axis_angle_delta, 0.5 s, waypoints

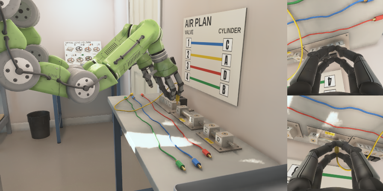R 614 -23 103, 41 3 -91, -26 96 -8, 0, tips 18 -2 146, 18 7 148, -18 13 147, -18 -3 146. L 611 209 105, 42 -3 -91, 29 95 10, 0, tips 18 6 146, 18 -6 146, -18 -7 147, -18 5 147. Base. Camera 253 -830 321, 27 93 -24, 96 -28 -1

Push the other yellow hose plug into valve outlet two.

right position: 2.9 2.9 -1.4; rotation: 0.69 -0.55 -0.46 8.4; thumb: 0.0 3.2 -2.5; index: 0.0 -4.8 -4.2; middle: 0.0 -4.8 -3.6; ring: 0.0 4.3 -3.8
left position: 3.2 -1.9 -1.4; rotation: -0.71 -0.38 0.59 9.9; thumb: 0.0 -0.6 -0.5; index: 0.0 1.2 -0.7; middle: 0.0 1.1 -0.7; ring: 0.0 -1.3 -0.8
base: 0.0 0.0 0.0
